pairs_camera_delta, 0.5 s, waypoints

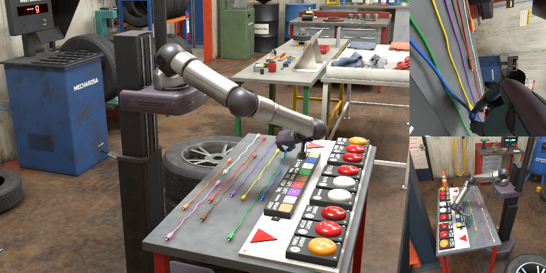R 329 54 2043, 15 44 88, -94 -22 27, 0, tips 11 36 125, 17 57 127, 6 45 63, -10 42 57, -22 41 51. Base. Camera 764, -2 -94 -33

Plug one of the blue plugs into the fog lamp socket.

position x=+1 y=+22 z=+8 thumb thumb_x=+4 thumb_y=+15 thumb_z=-5 index index_x=+2 index_y=-15 index_z=-5 middle middle_x=+0 middle_y=-1 middle_z=+0 ring ring_x=+0 ring_y=+1 ring_z=-1 little little_x=+0 little_y=+0 little_z=+0 | base forward=+0 left=+0 turn_left=+0.0
